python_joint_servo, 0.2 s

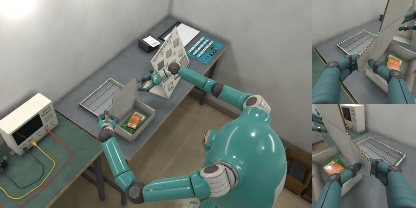R joints 59 40 -17 77 77 -56 58, 690 -148 153, 55 66 -51, 77 -64 0, 13, tips 0 -15 146, 12 15 146, -12 15 147. L joints 65 50 -35 76 91 -45 58, 692 144 159, 54 -67 -51, -78 -63 -1, 17, tips 0 17 145, 12 -17 146, -12 -17 146. Torso joints 455. Base. Camera 47 828 1386, 30 -57 -76, -83 -56 9
right.servo_j([1.025, 0.698, -0.305, 1.338, 1.350, -0.982, 1.007])
right.gripper.move(0.013)
right.move_thumb(0.000, -0.015, 0.146)
right.move_index(0.012, 0.015, 0.146)
right.move_middle(-0.012, 0.015, 0.147)
left.servo_j([1.132, 0.866, -0.606, 1.329, 1.594, -0.792, 1.013])
left.gripper.move(0.017)
left.move_thumb(0.000, 0.017, 0.145)
left.move_index(0.012, -0.017, 0.146)
left.move_middle(-0.012, -0.017, 0.146)
torso.move(0.455)
base.move(0.000, 0.000, 0.000)

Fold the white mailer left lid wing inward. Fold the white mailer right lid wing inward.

right.servo_j([0.986, 0.727, -0.338, 1.446, 1.256, -0.929, 1.174])
right.gripper.move(0.005)
right.move_thumb(0.000, -0.010, 0.146)
right.move_index(0.012, 0.010, 0.146)
right.move_middle(-0.012, 0.013, 0.146)
left.servo_j([1.116, 0.917, -0.662, 1.440, 1.482, -0.710, 1.214])
left.gripper.move(0.011)
left.move_thumb(0.000, 0.013, 0.145)
left.move_index(0.012, -0.013, 0.146)
left.move_middle(-0.012, -0.016, 0.146)
